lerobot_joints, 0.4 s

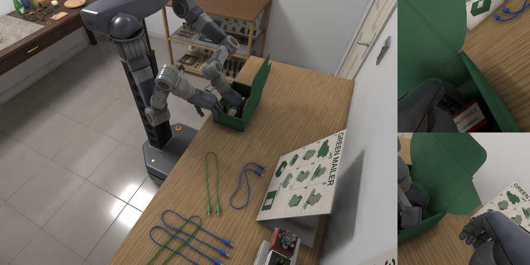R joints 30 32 -7 119 38 -111 -21, 450 -247 168, 12 6 -99, 90 42 14, 42, tips 15 18 124, 21 75 125, 4 75 125, -12 76 122, -27 77 110. L joints 0 53 -75 85 16 -90 75, 483 -79 21, 0 0 -100, -100 0 0, 41, tips 15 -17 124, 21 -73 126, 4 -73 125, -13 -72 122, -28 -69 109. Torso joints 633. Base. Camera 756 -826 848, -34 54 -77, 88 48 -5
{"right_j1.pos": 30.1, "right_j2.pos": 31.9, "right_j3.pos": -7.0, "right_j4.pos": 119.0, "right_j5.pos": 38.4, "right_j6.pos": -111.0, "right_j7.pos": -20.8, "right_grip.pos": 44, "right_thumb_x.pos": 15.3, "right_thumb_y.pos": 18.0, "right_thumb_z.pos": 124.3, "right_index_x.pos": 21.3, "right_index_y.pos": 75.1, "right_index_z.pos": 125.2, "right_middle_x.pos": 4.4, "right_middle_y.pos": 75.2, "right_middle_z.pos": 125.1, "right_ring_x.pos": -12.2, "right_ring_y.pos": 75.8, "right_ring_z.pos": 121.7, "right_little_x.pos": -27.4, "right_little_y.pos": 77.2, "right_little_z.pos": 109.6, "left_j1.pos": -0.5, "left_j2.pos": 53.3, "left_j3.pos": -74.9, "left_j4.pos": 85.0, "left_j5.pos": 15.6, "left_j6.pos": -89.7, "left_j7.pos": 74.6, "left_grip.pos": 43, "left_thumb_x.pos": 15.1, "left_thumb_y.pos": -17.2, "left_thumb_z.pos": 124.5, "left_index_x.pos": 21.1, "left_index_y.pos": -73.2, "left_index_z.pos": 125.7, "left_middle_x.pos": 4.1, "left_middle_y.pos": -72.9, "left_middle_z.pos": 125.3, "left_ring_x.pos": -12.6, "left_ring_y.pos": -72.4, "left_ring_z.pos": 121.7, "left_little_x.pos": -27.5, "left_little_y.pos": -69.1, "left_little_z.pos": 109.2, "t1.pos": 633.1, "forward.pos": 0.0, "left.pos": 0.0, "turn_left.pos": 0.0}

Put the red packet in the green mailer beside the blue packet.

{"right_j1.pos": 30.1, "right_j2.pos": 31.9, "right_j3.pos": -7.0, "right_j4.pos": 119.0, "right_j5.pos": 38.4, "right_j6.pos": -111.1, "right_j7.pos": -20.7, "right_grip.pos": 43, "right_thumb_x.pos": 15.4, "right_thumb_y.pos": 18.1, "right_thumb_z.pos": 124.3, "right_index_x.pos": 21.3, "right_index_y.pos": 75.2, "right_index_z.pos": 125.1, "right_middle_x.pos": 4.5, "right_middle_y.pos": 75.3, "right_middle_z.pos": 125.1, "right_ring_x.pos": -12.2, "right_ring_y.pos": 75.2, "right_ring_z.pos": 121.8, "right_little_x.pos": -27.4, "right_little_y.pos": 77.4, "right_little_z.pos": 109.6, "left_j1.pos": -0.4, "left_j2.pos": 53.2, "left_j3.pos": -75.0, "left_j4.pos": 85.0, "left_j5.pos": 15.7, "left_j6.pos": -89.6, "left_j7.pos": 74.5, "left_grip.pos": 56, "left_thumb_x.pos": 15.0, "left_thumb_y.pos": -8.7, "left_thumb_z.pos": 124.4, "left_index_x.pos": 21.2, "left_index_y.pos": -82.9, "left_index_z.pos": 125.6, "left_middle_x.pos": 4.1, "left_middle_y.pos": -82.4, "left_middle_z.pos": 125.3, "left_ring_x.pos": -12.6, "left_ring_y.pos": -82.9, "left_ring_z.pos": 121.7, "left_little_x.pos": -27.5, "left_little_y.pos": -81.8, "left_little_z.pos": 109.2, "t1.pos": 633.0, "forward.pos": 0.0, "left.pos": 0.0, "turn_left.pos": 0.0}
